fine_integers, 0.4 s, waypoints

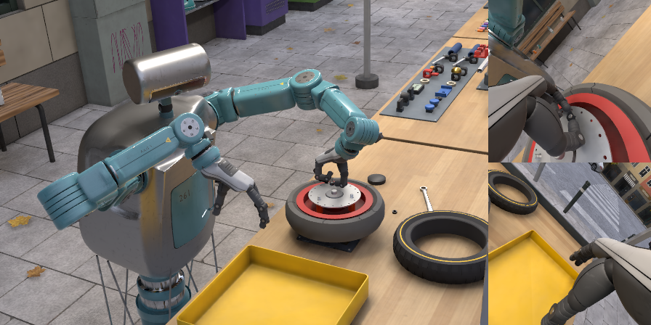R 447 -261 265, 0 0 -100, 100 0 0, 96, tips 15 -12 123, 21 106 124, 4 106 125. L 492 182 118, 0 0 -100, 98 -22 0, 10, tips 18 -29 106, 18 -64 108, 7 -44 74. Base. Camera 1080 -1378 1020, -43 79 -44, 89 45 -8
44737,-26112,26534,-22242,-22144,2,9600,1512,-1206,12307,2121,10566,12424,406,10635,12531,49232,18203,11763,24517,19613,-45,976,1791,-2925,10612,1815,-6417,10773,656,-4387,7420,0,0,0

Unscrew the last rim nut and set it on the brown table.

44731,-26190,26549,-22260,-22122,-34,9600,1500,-1198,12309,2123,10560,12426,403,10630,12534,49177,18105,11676,24020,20237,-21,216,1791,-3426,10612,1815,-5917,10773,657,-4378,7373,16,46,-3
